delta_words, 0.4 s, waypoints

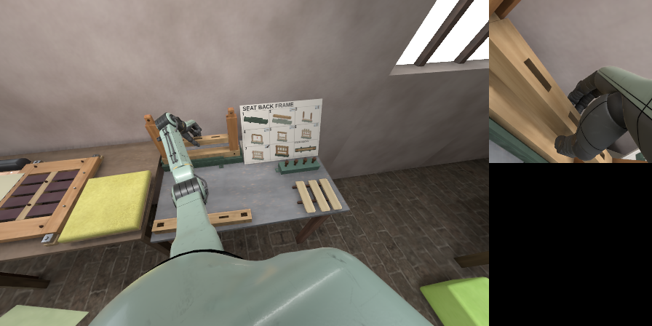R -270 635 705, 40 91 7, -14 -1 99, 47, tips 19 23 148, 31 89 150, 8 89 150, -13 49 79. Base. Head -40 50. Camera 833, 0 77 64, 100 0 0

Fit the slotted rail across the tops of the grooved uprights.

R left 12 up 27 near 3 open 1t500500500i500500500m500500500r500499501 B500500500 E501500
